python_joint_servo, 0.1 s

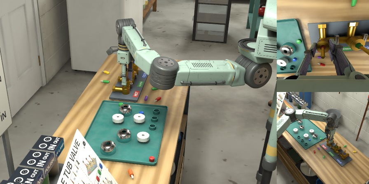R joints -41 94 81 93 -95 -99 123, 761 -52 85, 0 0 -100, 7 -100 0, 37. Torso joints 560. Camera 205 1430 869, 28 -84 -47, -95 -32 1
arm.servo_j([-0.718, 1.648, 1.411, 1.628, -1.659, -1.728, 2.149])
arm.gripper.move(0.037)
torso.move(0.560)

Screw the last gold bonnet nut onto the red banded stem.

arm.servo_j([-0.717, 1.638, 1.407, 1.630, -1.649, -1.733, 2.619])
arm.gripper.move(0.001)
